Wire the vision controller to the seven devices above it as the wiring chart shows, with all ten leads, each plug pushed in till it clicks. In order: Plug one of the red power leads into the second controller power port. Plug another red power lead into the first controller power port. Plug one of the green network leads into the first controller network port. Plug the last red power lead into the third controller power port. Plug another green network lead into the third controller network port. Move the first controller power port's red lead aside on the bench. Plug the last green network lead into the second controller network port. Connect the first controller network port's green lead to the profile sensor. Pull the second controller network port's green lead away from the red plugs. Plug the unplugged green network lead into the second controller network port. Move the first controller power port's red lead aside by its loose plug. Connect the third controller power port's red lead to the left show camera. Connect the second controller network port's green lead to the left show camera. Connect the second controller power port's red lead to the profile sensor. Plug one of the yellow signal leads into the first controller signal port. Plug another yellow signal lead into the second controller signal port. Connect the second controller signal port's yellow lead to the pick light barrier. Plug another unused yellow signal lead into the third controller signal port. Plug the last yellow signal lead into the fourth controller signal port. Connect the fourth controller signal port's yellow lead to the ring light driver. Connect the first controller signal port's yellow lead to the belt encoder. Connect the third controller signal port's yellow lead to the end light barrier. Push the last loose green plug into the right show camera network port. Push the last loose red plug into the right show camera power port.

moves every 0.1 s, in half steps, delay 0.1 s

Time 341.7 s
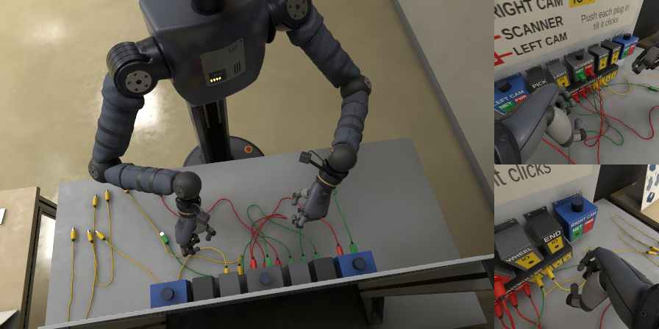C566 R469735294549585481431524431016t517525606i517569608m506544574r490540566l479539560e390715347 L533727314453588503507500600015t517474607i517432607m506457575r490460566l479461560e588707408

R461488521487468509500
R457494516487468509500
R455498506487470509500
R456500490489470508500
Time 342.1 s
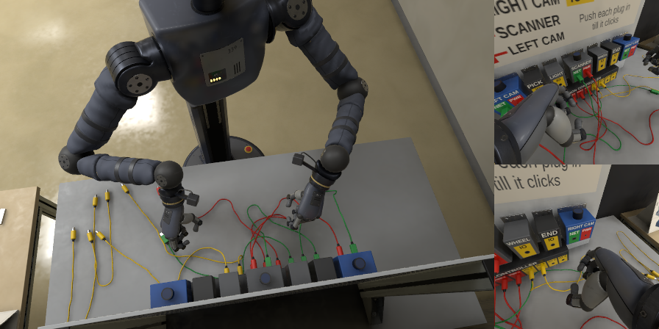C566 R460733298547587484449512415016t517525606i517569608m506544574r490540566l479539560e373702351 L532728314452588502505501600015t517474607i517432607m506457575r490460566l479461560e588707408

R462500476488468507500e437404502
R468498459488472504500e454410494
R473498453491480504500e473430490
R485498469494488502500
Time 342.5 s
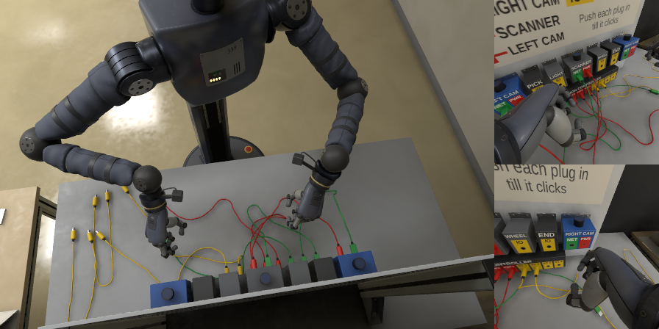C566 R452733291545588487468502405016t517525606i517569608m506544574r490540566l479539560e362683350 L532728314452588502505501600015t517474607i517432607m506457575r490460566l479461560e588707408

hold
L500500503
R500500500
hold
